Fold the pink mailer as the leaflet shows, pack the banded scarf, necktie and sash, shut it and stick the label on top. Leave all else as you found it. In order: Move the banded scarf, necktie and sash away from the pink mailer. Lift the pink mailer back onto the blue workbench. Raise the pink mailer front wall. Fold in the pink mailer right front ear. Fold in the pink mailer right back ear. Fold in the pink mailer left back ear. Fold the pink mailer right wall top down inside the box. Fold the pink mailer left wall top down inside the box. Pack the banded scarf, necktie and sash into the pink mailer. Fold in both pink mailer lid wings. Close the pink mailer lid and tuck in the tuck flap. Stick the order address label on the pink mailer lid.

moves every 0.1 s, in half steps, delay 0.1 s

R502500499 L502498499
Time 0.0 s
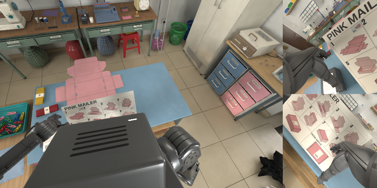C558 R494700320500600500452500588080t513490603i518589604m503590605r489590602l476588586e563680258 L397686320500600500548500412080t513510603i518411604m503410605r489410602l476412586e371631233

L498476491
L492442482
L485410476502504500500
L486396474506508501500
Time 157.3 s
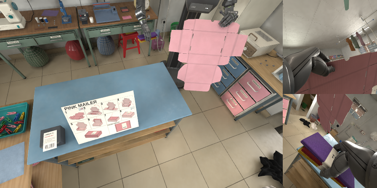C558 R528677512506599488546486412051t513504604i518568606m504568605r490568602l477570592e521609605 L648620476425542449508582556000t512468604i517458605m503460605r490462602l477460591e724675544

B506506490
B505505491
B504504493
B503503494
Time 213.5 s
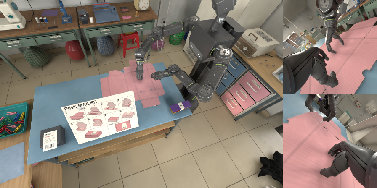C558 R515733450496600499507499400051t513508605i518570605m504572605r489572602l477574592e554679533 L546724435474597502596526493025t514486590i513434592m505464563r491466556l482467550e617677367

Rt500499500
Ri501497501
Ri501498501 L517504506500500502500
Rt500499500m500502500 L548510516499500506500
L565520520498500500500
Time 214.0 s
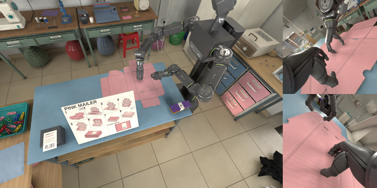C558 R515734450496600499507499400051t513508604i518571605m504572605r489572602l477574592e554679533 L546723436474597502596526493025t514486590i513434592m505464563r491466556l482467550e617677367

Rt500498500 L559530519499500487500e508514502
L538536514498500475500e490502508
Ri502499500 L518538509498500468500e477494511
Ri502499501m500499500 L509530504497500470500
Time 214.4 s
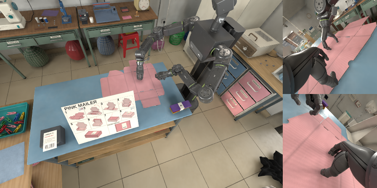C558 R516734450497600499507499400052t513508604i517571605m504574605r489572602l477574592e554679533 L557728439481598501598519493025t514486590i513434592m505464563r491466556l482467550e618680368

Rt500497500
Ri502500501m500498500 L500506502500500492500
hold
hold
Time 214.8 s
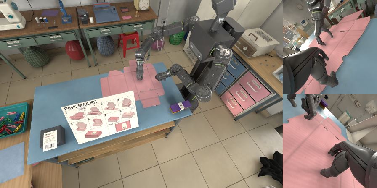C558 R515734450497600499507499400051t513507604i517571605m504573605r489572602l477574592e554679533 L558731439491600500599509493025t514486590i513434592m505464563r491466556l482467550e616679368

Ri502501501 L500500500
hold
Rt500496500 L498502500
L495512497500502500500
Ri503502500 L489522493500504500500
L489532493
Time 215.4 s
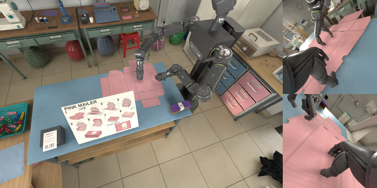C558 R515734450497600499507499400051t513507604i517571605m504572605r489572602l477574592e554679533 L558732439491600500599509493025t514486590i513434592m505464563r491466556l482467550e616680368

L489534495
Ri503502501 L488526497
Rm499501500 L484514496
Rt499496500 L483504496
